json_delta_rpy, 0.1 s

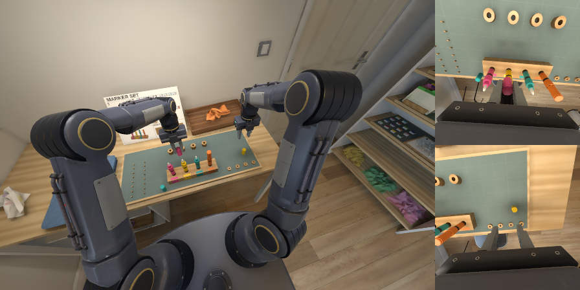R 476 -284 207, 0 0 -100, 0 -100 0, 40. L 485 45 194, -23 -1 -97, 1 -100 1, 21. Base. Camera 45 -21 758, 59 -17 -79, -28 -96 0

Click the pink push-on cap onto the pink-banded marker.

{"left": {"position": {"x": -8.1, "y": 15.2, "z": 5.6}, "rotation": {"roll": 0.0, "pitch": 0.4, "yaw": 0.0}, "grip": 0.14}}
